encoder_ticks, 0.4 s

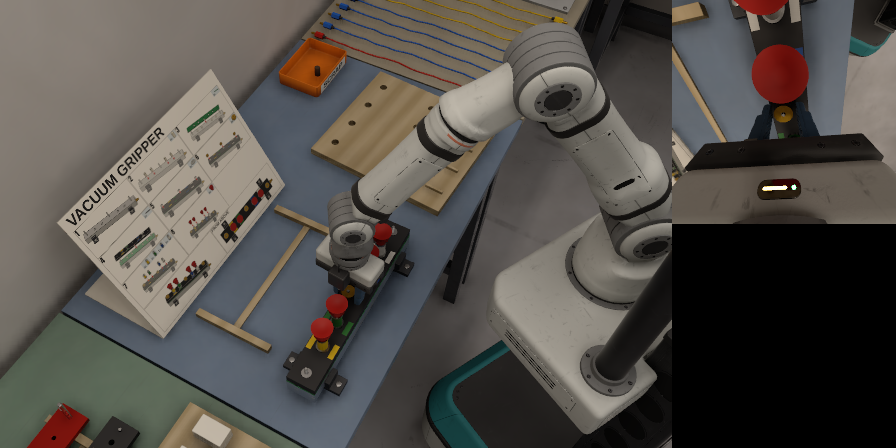R joints -61 31 115 0 34 127, 292 418 76, 0 0 -100, -91 -40 0, 34. Torso joints 488. Base. Camera -238 788 1177, 49 -32 -81, -54 -84 0
1354,2398,3353,2046,2440,3496,34,488,0,0,2048

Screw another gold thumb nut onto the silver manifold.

1354,2389,3353,2046,2449,3500,34,489,0,0,2048
